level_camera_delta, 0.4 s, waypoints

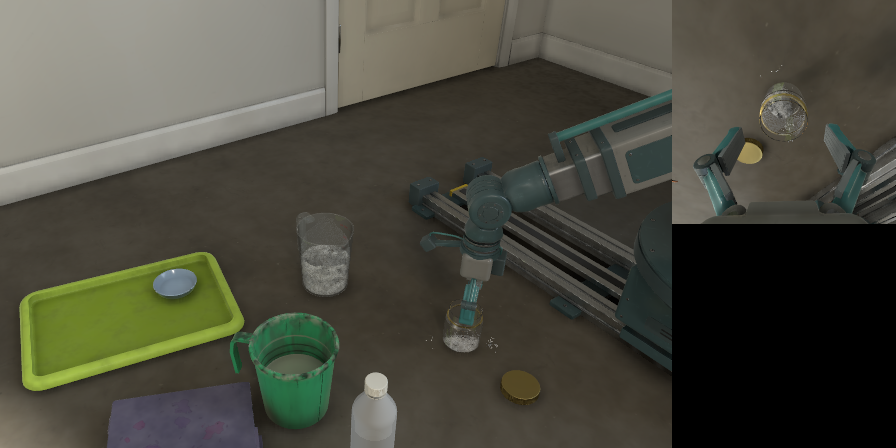R 260 771 874, 0 100 0, 33 0 94, 96. Base. Camera 869, 0 56 83, 100 -1 0

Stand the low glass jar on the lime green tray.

R495561502 B500500500
